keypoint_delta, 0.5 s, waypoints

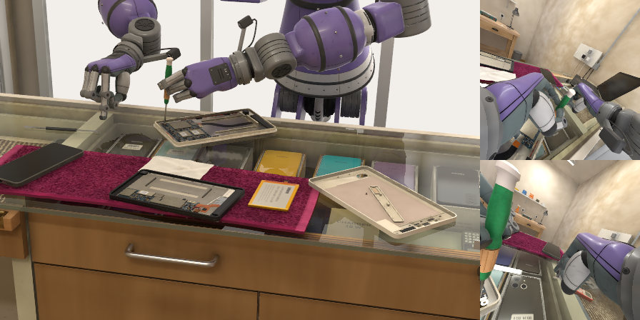R -251 503 1394, -14 82 -55, -46 -55 -70, 0, tips 21 44 80, 18 46 124, 6 43 74, -10 40 66. L -137 459 1438, -81 43 39, 47 8 88, 2, tips 18 -34 106, 19 -58 107, 6 -44 65, -10 -42 58. Camera 538, 1 39 92, 100 -2 0

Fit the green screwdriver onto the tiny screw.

R500500500t500500501i500501501m500500500r500500500 L503500502499500496503501504t500497499i500504499m500500499r500500500
